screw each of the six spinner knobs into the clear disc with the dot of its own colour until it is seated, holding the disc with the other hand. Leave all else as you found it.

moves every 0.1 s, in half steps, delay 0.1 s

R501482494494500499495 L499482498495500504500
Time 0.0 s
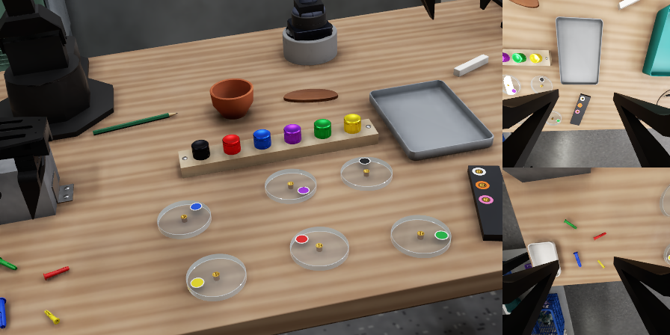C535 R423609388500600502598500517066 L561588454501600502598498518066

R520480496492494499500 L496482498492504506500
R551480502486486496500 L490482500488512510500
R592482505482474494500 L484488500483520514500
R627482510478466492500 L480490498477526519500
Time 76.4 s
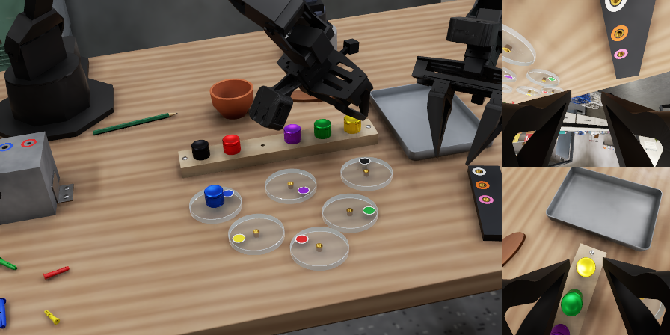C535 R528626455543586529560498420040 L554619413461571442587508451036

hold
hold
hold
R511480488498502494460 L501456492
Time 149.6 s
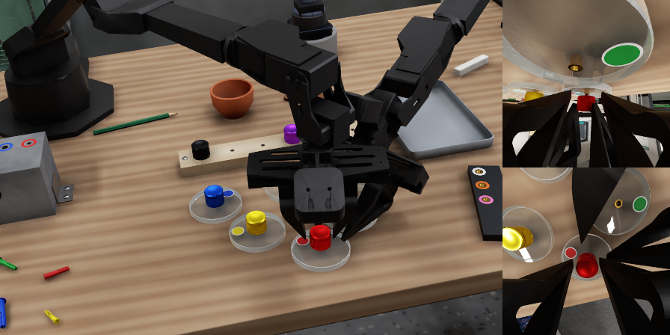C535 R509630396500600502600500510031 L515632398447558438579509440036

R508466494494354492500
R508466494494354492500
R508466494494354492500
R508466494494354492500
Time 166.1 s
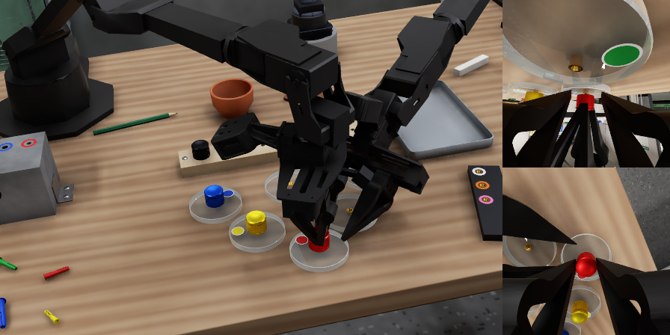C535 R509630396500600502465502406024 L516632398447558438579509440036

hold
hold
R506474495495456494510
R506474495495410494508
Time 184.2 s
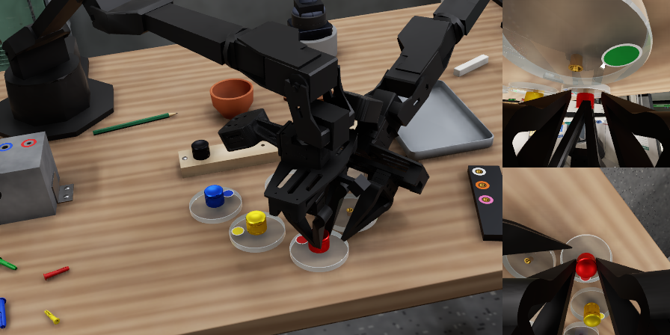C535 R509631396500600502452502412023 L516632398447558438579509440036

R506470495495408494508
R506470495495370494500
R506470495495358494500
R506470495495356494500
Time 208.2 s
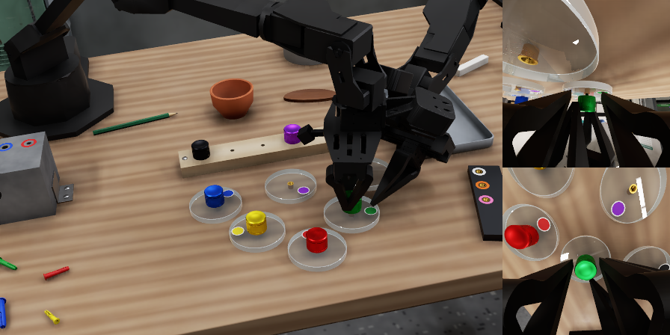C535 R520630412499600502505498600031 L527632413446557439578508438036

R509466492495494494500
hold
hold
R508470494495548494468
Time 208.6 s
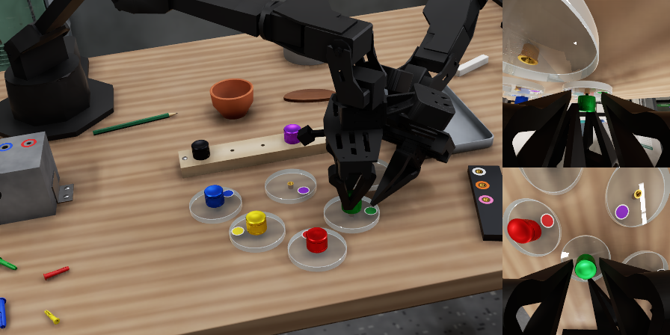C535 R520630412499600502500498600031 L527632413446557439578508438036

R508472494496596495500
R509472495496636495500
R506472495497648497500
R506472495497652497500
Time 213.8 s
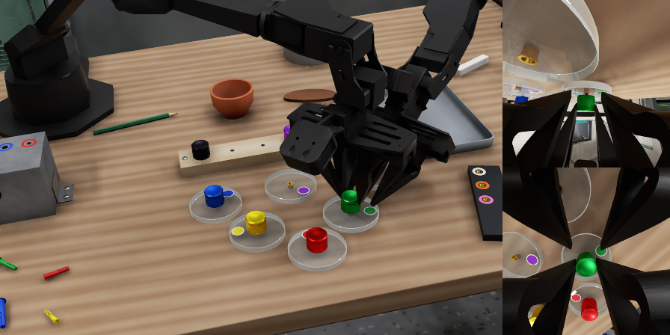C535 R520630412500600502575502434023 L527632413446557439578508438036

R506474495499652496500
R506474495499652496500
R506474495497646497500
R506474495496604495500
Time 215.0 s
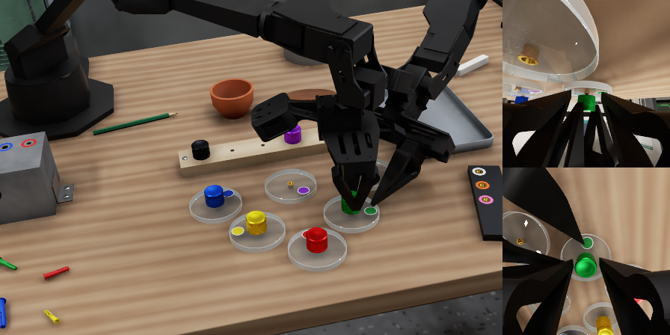C535 R520630412500600502515502401031 L527632413446557439578508438036

R505472496495348494500
R505472496495348494500
R505472496495346494500
R505472496495346494500
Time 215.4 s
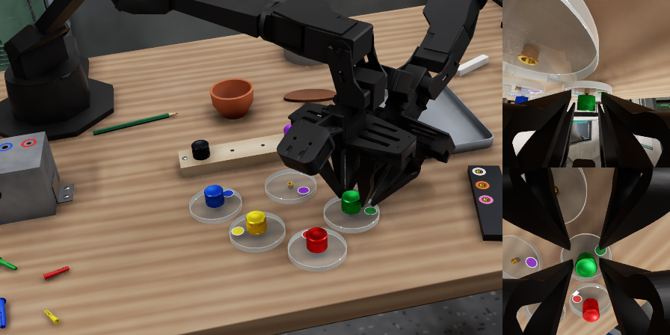C535 R521630412500600502586501449031 L527632413446557439578508438036

R505472496495348494500
R505472496495348494500
R505472496495348494500
R505472496495348494500
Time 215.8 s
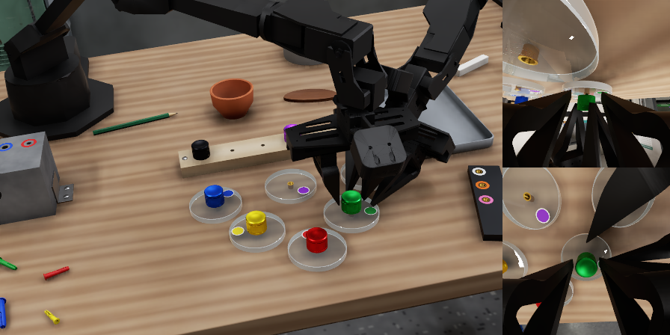C535 R521630412500600502594499534031 L527632413446557439578508438036

R505472496495348494500
R505472496495348494500
R506472498495356494500
R506472498495396494500
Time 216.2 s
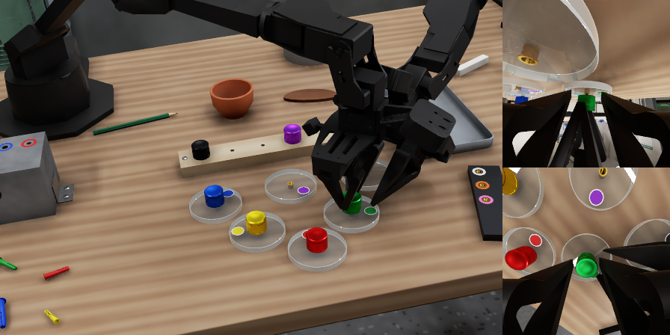C535 R521630412500600502534498594031 L527632413446557439578508438036

hold
R505470496496478495500
hold
hold
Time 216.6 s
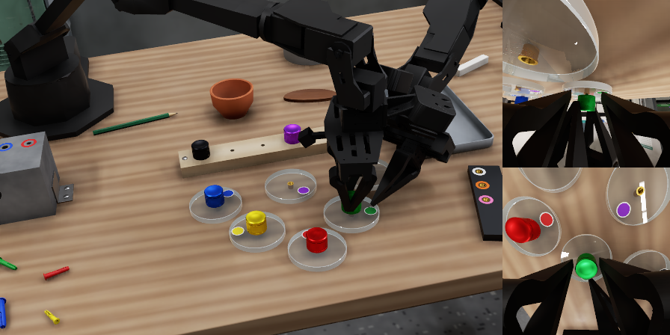C535 R520631412500600502500498600031 L527632413446557439578508438036

R507470496496548495469
R509470495496598495500
R509470495496636495500
R509470495497648497500
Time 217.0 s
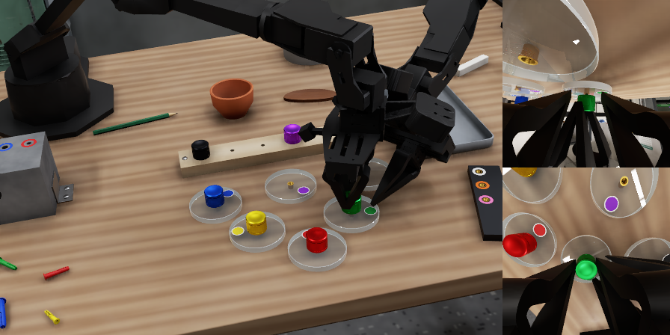C535 R520631412499600502531498595024 L527632413446557439578508438036

R508470494497650497500
R508470494497652497500
R506470492496654495500
R506470492496654495500
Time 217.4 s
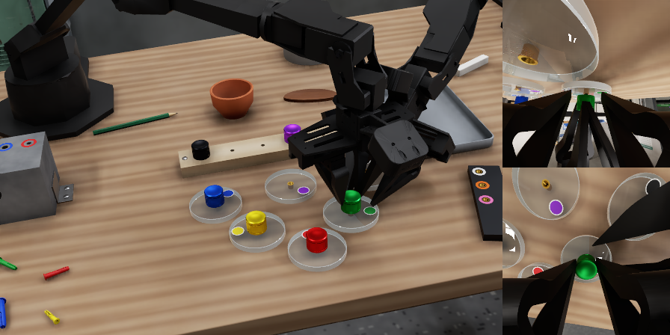C535 R520631412499600503593500538023 L527632413446557439578508438036

R506470492496654495500
R506470492497652497500
R504470492497652497500
R504470492497652497500
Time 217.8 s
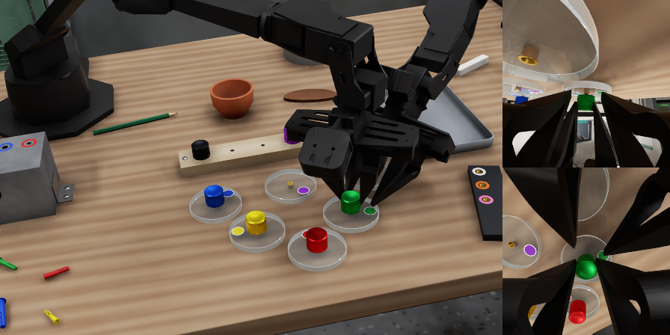C535 R521631412500600502588501453023 L527632413446557439578508438036

R504470492497654497500
R504470492497654497500
R505470493497654497500
R503470495497646497500
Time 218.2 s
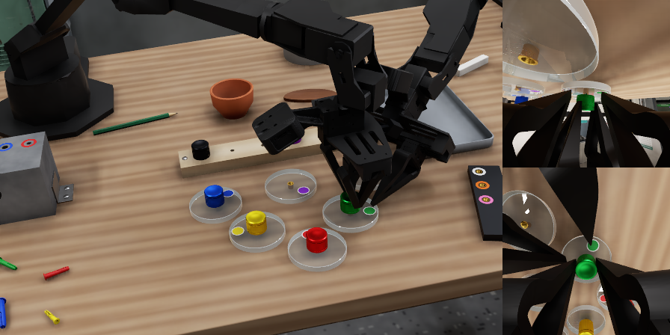C535 R521631412500600502509502400023 L527632413446557439578508438036

R503470495497604497500
R503470495496556495500
hold
hold
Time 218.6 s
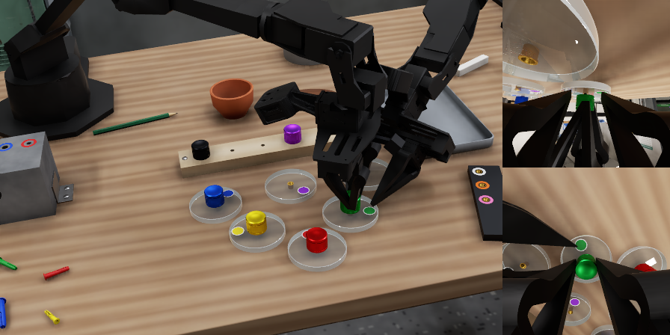C535 R521631412500600502465502406023 L527632413446557439578508438036

R503468495495454494510
R505466493495404494508
R505464493494364492500
R505464493494352492500
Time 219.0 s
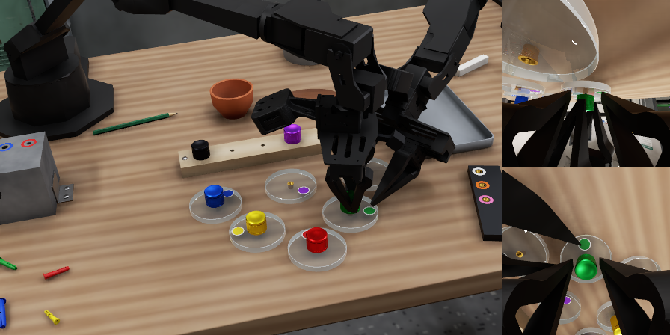C535 R520631412500600502495502400031 L527632413446557439578508438036

R506464492494350492500
R506462492494350492500
R506462495494350492500
R508462494494348492500
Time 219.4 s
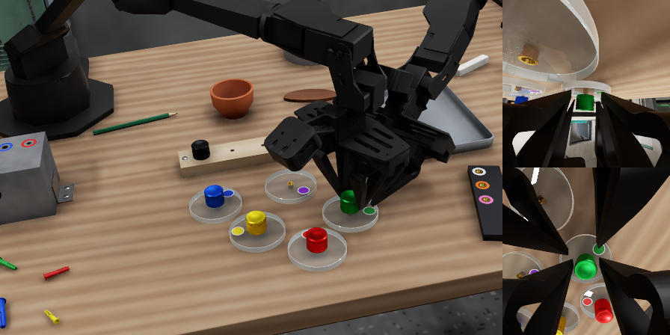C535 R520631412500600502573502431031 L527632413446557439578508438036

R508462494494348492500
R508462494494346492500
R508462494494346492500
R509462492494348492500
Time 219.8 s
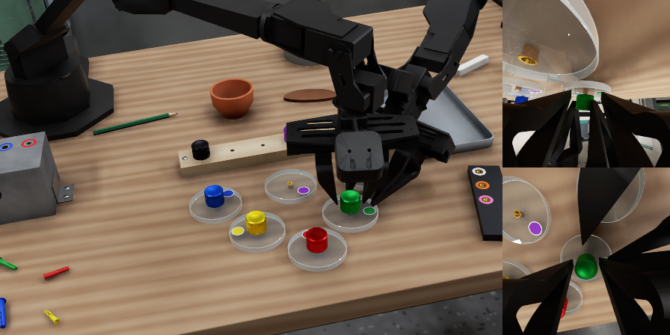C535 R520631412499600502599500512031 L527632413446557439578508438036

R509462492494348492500
R509462492494348492500
R509464492495348491500
R509466492495356491500
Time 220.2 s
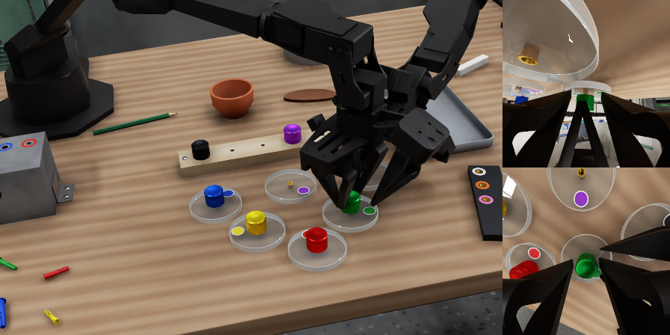C535 R520631412499600502544498590031 L527632413446557439578508438036

R509466492495396491500
hold
R508468494495480494500
R508468494495494494500
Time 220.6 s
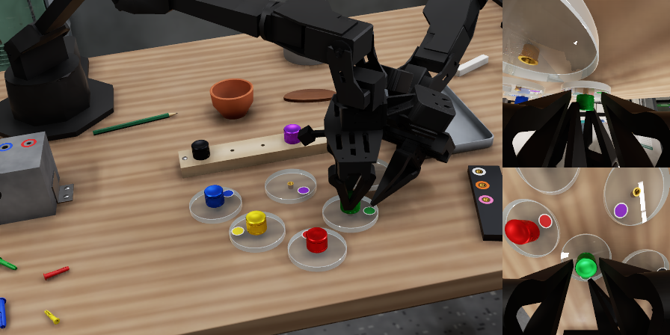C535 R520630412499600502501498600031 L527632413446557439578508438036

hold
R508468494495506494469
R508470494495548494500
R508472494496596495500
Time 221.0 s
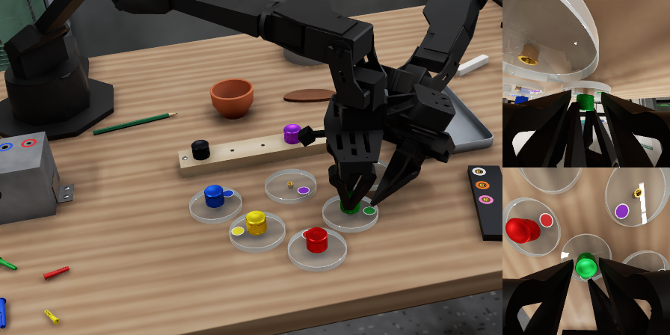C535 R520630412499600502507498600024 L527632413446557439578508438036

R508472494496632495500
R508472494497646497500
R506472492497652497500
R508472494497652497500
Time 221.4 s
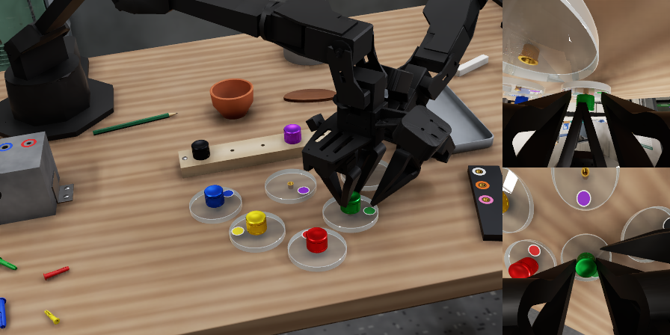C535 R520630412499600502568499574023 L527632413446557439578508438036

R508472494497654497500
R508472494496652495500
R508472494496652495500
R508472494496654495500
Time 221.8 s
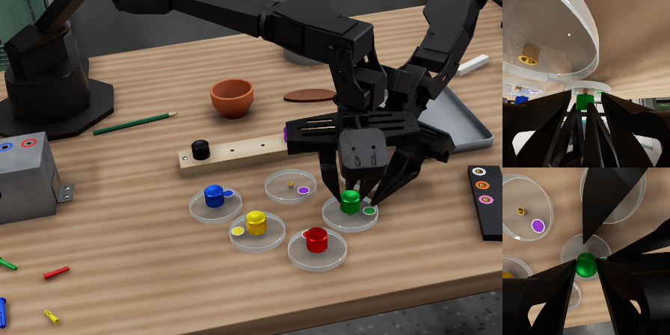C535 R520630412499600502600501495023 L527632413446557439578508438036

R505472493497654497500
R505472493497652497500
R505472493497652497500
R505472493497652497500
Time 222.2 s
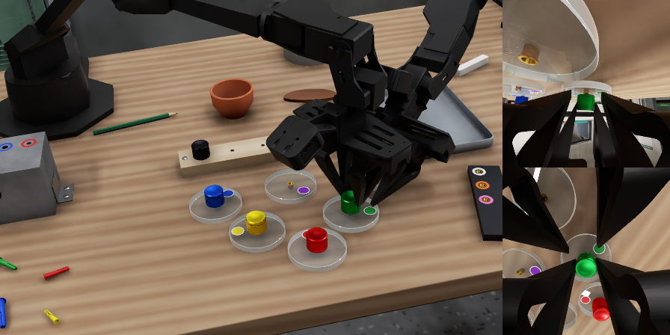C535 R520630412499600502550502414023 L527632413446557439578508438036

R505474493497654497500
R506474495497644497500
R506474495496604495500
R506474495496558495500
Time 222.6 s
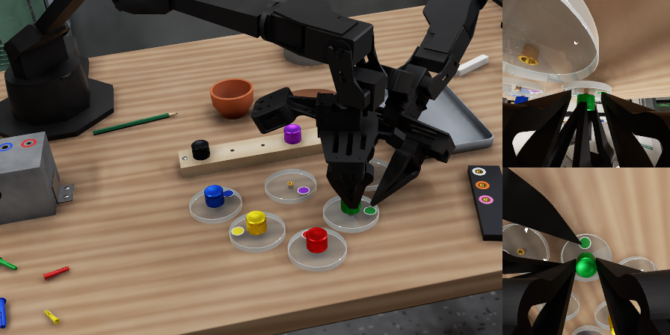C535 R520630412499600502472502404023 L527632413446557439578508438036

hold
hold
R506472495496452493510
R505472493496404493508
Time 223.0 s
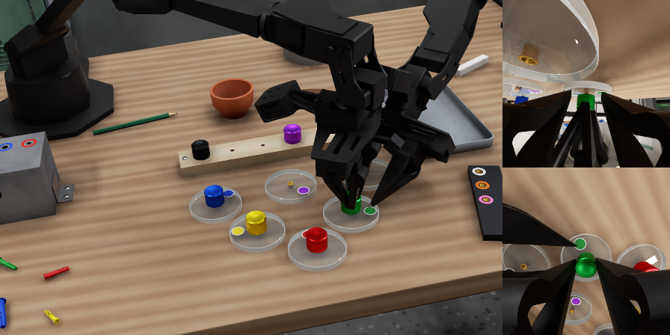C535 R520630412499600502464502407024 L527632413446557439578508438036

R503472495495364494500
R503472495495352494500
R503472495495350494500
R505470493495348494500
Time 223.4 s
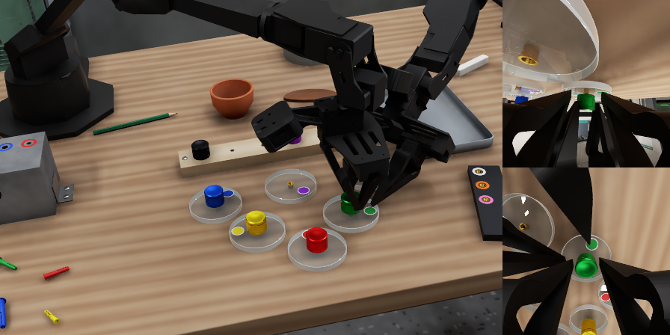C535 R520631412500600502537502407031 L527632413446557439578508438036

R505470493495348494500
R505470493495348494500
R505470493494348492500
R506470492495348491500
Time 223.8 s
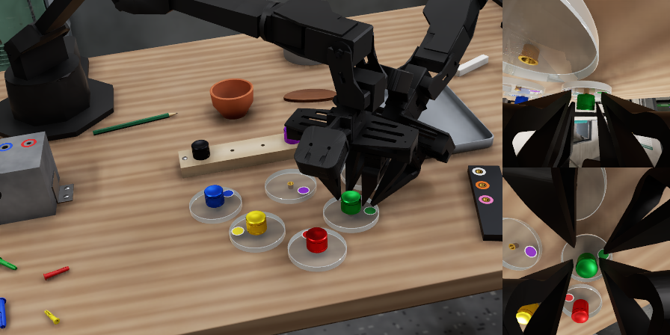C535 R520631412499600502595501469031 L527632413446557439578508438036

R505470493494348492500
R505468493495348494500
R505468493495348494500
R506468495495346494500
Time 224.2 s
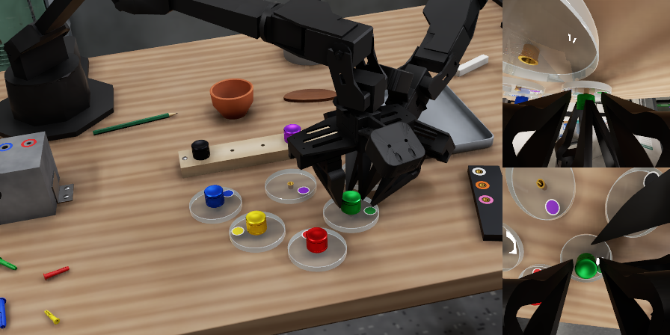C535 R520631412500600502585499553031 L527632413446557439578508438036

R508468494495348491500
R509468492495356491500
R509468492495396491500
hold
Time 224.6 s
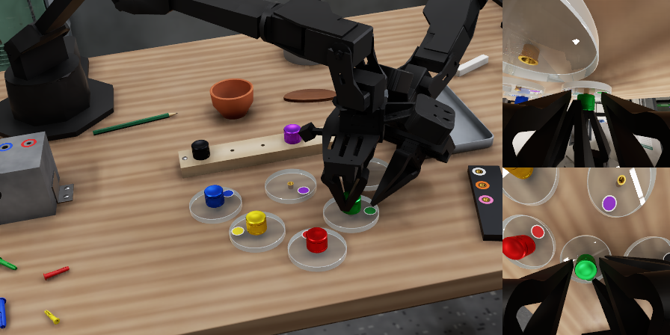C535 R520631412499600502515498599031 L527632413446557439578508438036

hold
hold
R506468492495546494469
R506470492496596495500
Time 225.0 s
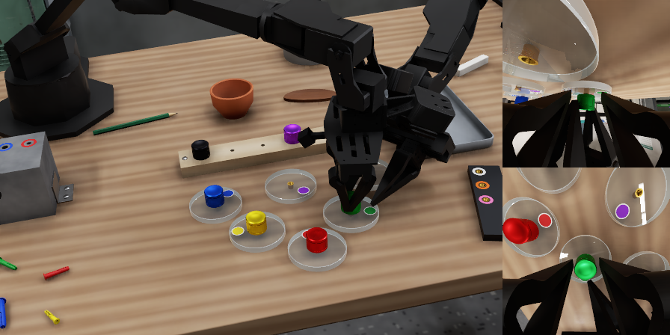C535 R520631412499600502505498600028 L527632413446557439578508438036

R506470492496636495500
R505470493497650497500
R505470493497652497500
R505470493497654497500
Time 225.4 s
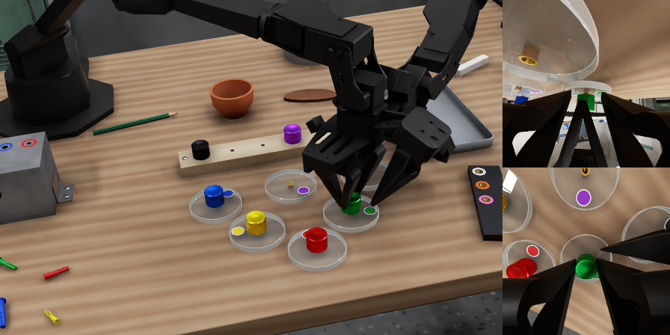C535 R520631412500600502575499566024 L527632413446557439578508438036

R505470493497654497500
R505470493497654497500
R505470493497652497500
R505470493497652497500
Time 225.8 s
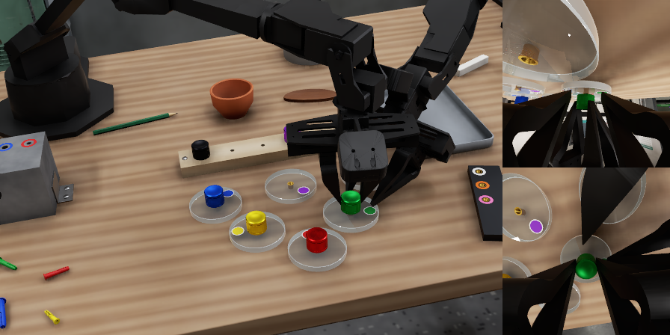C535 R520631412500600502600500494024 L527632413446557439578508438036

R505470493497652497500
R505470493497654497500
R505470493497654497500
R505470493497654497500
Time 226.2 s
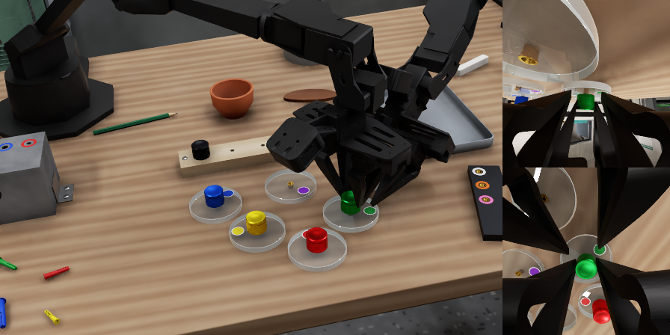C535 R520631412500600502559502420024 L527632413446557439578508438036

R505470493497652497500
R505470493497644497500
R505470493497604497500
R505470493496558495500
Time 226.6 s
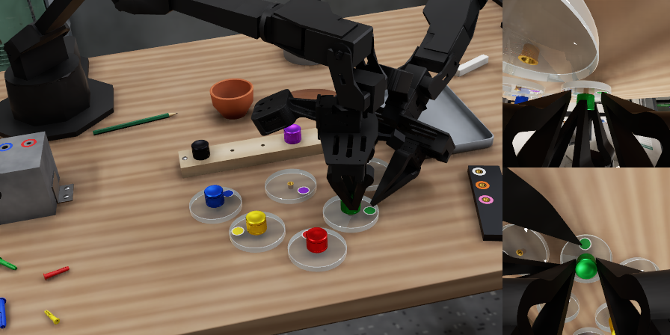C535 R520631412500600502479502402024 L527632413446557439578508438036

hold
hold
R505468493495454494510
R506466492494404492508
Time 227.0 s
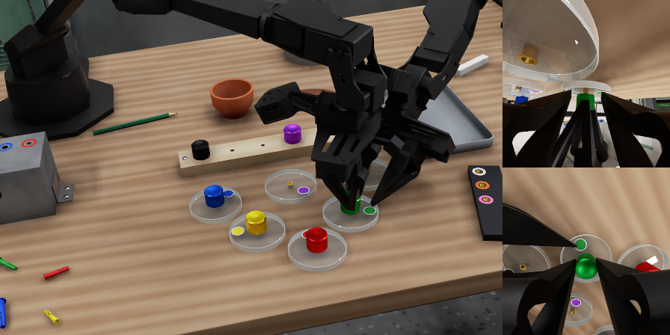C535 R520631412500600502464502407024 L527632413446557439578508438036

R505466493494364492500
R505464493494352492500
R505464493494348492500
R505462493494348492500
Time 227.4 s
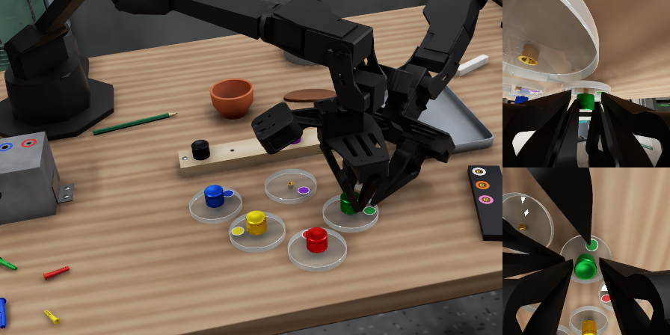C535 R520631412500600502536502407032 L527632413446557439578508438036

R505462493494348492500
R505462493494348492500
R505462493494348492500
R505462493494348492500
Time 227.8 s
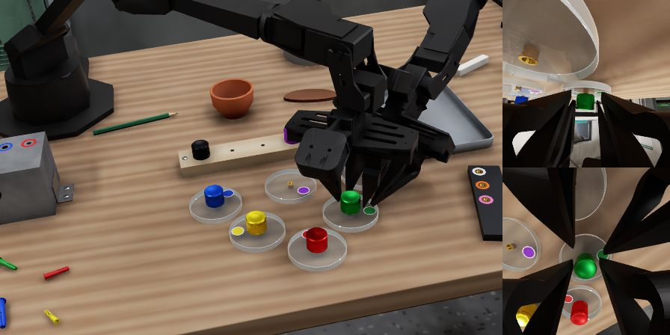C535 R520631412500600502595501469032 L527632413446557439578508438036

R505462493494348492500
R506462495494348492500
R506462495494348492500
R506462495494348492500
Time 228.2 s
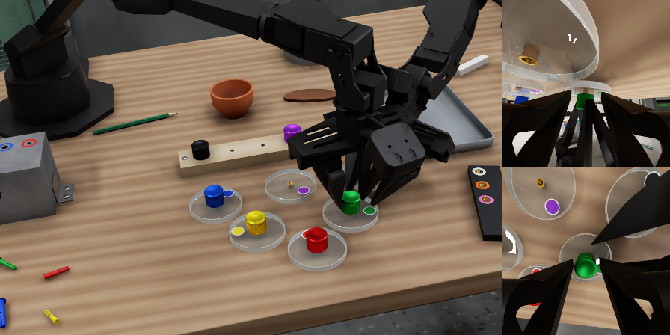C535 R520631412500600502578499562032 L527632413446557439578508438036

R506462495494348492500
R506462495494356492500
R506462495495396494500
hold
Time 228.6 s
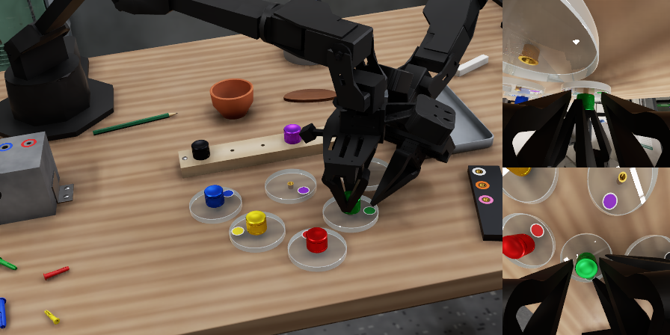C535 R520631412500600502515498599032 L527632413446557439578508438036

hold
hold
R509466492495546494468
R509470492496596495500
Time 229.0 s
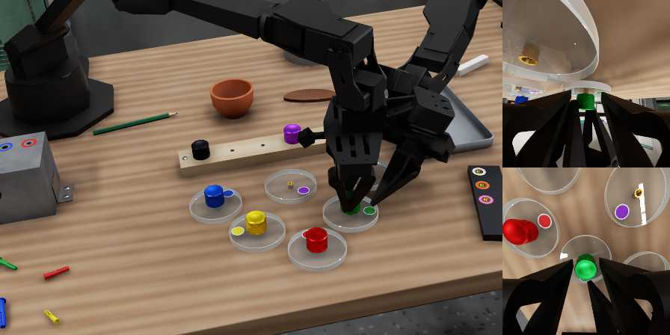C535 R520631412499600503505497600028 L527632413446557439578508438036

R509470492496636495500
R509470492496648495500
R509470492496652495500
R508470491496652495500
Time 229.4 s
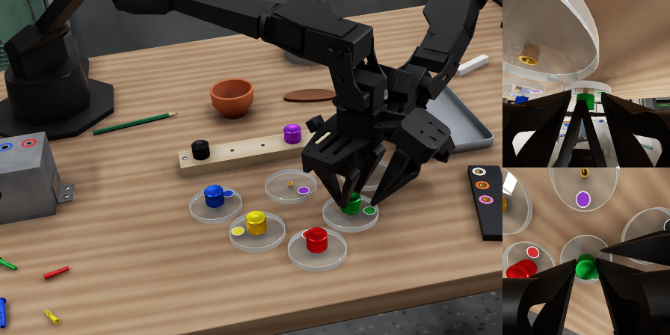C535 R520631412499600503568499573023 L527632413446557439578508438036

R508470491496652495500
R508470491497652497500
R506470492497654497500
R506470492497654497500
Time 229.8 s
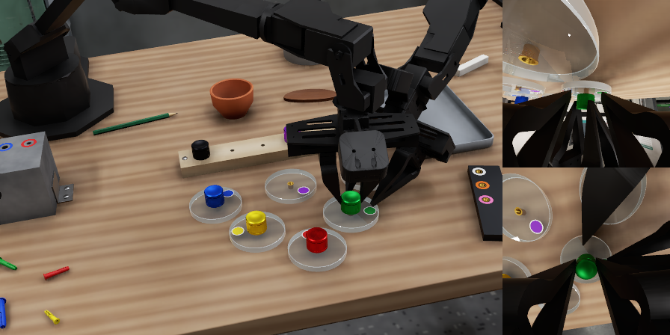C535 R520631412500600503600500495023 L527632413446557439578508438036

R505470491496654498500
R505470491496652498500
R505472491496652498500
R505472491497652497500
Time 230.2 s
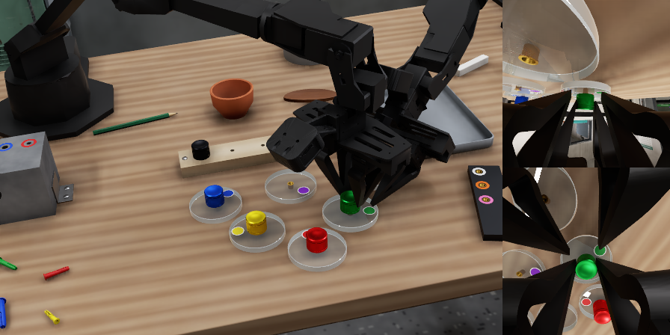C535 R520631412500600503559502420023 L527632413446557439578508438036

R505472491497654497500
R505472491497646497500
R506472492496604495500
R506472492496558495500
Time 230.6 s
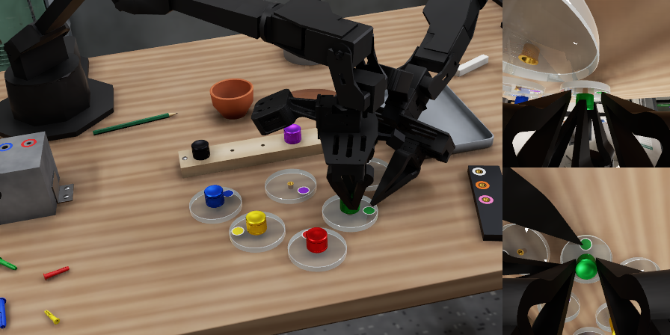C535 R520631412500600503472502404023 L527632413446557439578508438036

hold
hold
R505468493495454494510
R506466492494404492508
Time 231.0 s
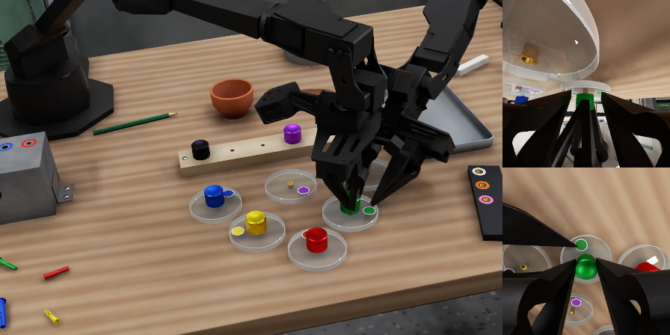C535 R520631412500600502464502407023 L527632413446557439578508438036

R506466492494364492500
R506466492494352492500
R505466493494348492500
R506466492494348492500
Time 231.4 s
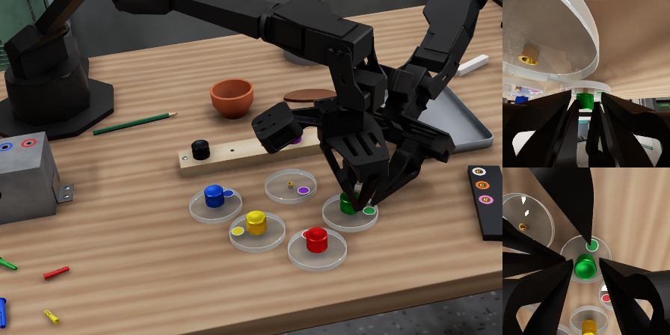C535 R521631412500600502547502412031 L527632413446557439578508438036

R506466492494348492500
R506464492494348492500
R506464492494348492500
R506466492494348492500
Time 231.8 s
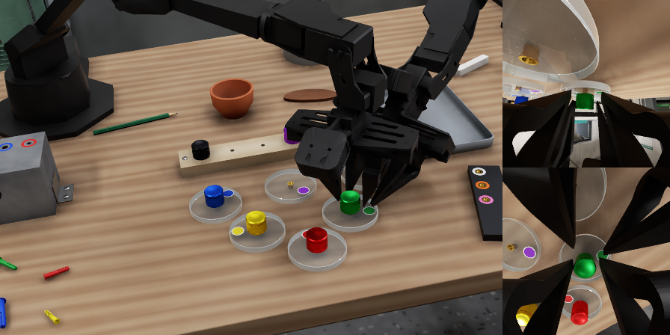C535 R520631412500600502595501469031 L527632413446557439578508438036

R506466492494348492500
R506466492494348492500
R506466492494348492500
R506466492494348492500
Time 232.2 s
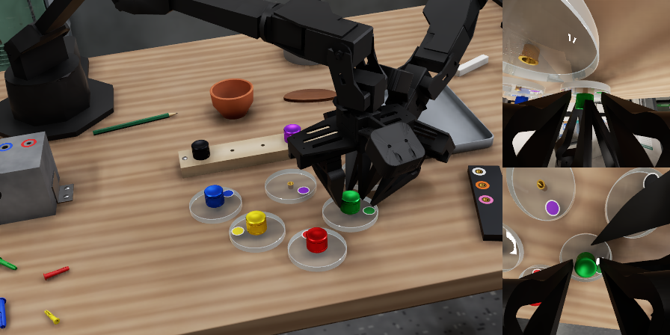C535 R520631412500600502578499562031 L527632413446557439578508438036

R506464492494348492500
R506464492494356492500
R508464494494396492500
R508464494495442494500
